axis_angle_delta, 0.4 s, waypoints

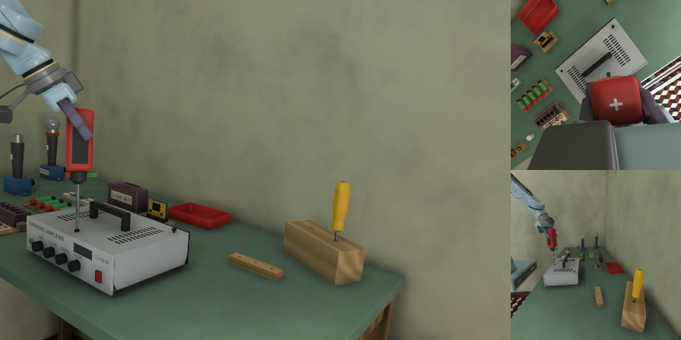R 398 14 261, 52 -27 -81, -46 -89 0, 41. Base. Camera -45 -663 352, 82 55 -18, 57 -82 10

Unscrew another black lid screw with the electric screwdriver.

position: 0.0 0.0 -1.0; rotation: 0.08 0.99 0.12 0.7; gripper: 3.2
base: 0.0 0.0 0.0
